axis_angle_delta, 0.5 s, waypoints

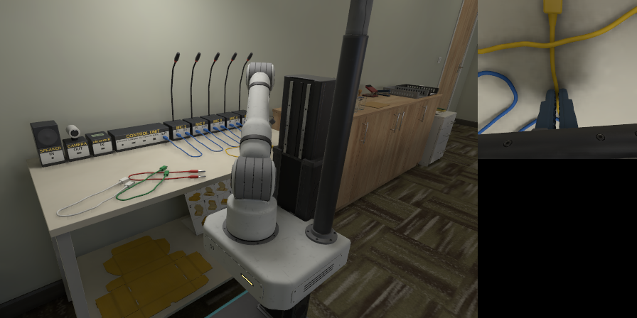R -379 -503 814, 14 -11 -98, 61 79 -1, 4. Base. Camera 544 503 1301, -60 -70 -38, -77 64 3

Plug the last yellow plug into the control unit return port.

position: 8.8 -0.4 0.7; rotation: 0.00 0.02 1.00 14.2; gripper: 0.0
base: 0.0 0.0 0.0
